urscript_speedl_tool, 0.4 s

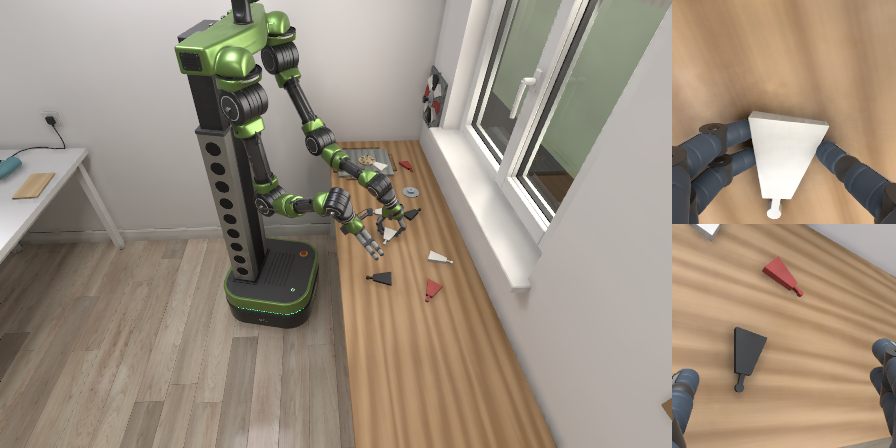R 142 937 897, 62 71 -34, 14 -53 -84, 126, tips 0 -75 146, 12 74 147, -12 74 147. L 243 1075 1132, -1 100 1, 94 1 -35, 45, tips 0 33 145, 12 -31 147, -12 -27 147. Base. Camera 1092, 1 67 74, 100 -1 0

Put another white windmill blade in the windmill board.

speedl(in_tool([0.000, 0.000, 0.000, 0.00, 0.00, 0.00]), a=5) # right
rq_move(0) # right
set_thumb([0.000, 0.000, 0.000]) # right
set_index([0.000, 0.000, 0.000]) # right
set_middle([0.000, 0.000, 0.000]) # right
speedl(in_tool([0.000, 0.000, 0.000, 0.00, 0.00, 0.00]), a=5) # left
rq_move(196) # left
set_thumb([0.000, -0.020, -0.004]) # left
set_index([0.000, 0.014, -0.004]) # left
set_middle([0.000, 0.006, -0.003]) # left
set_base([0.000, 0.000, 0.000])
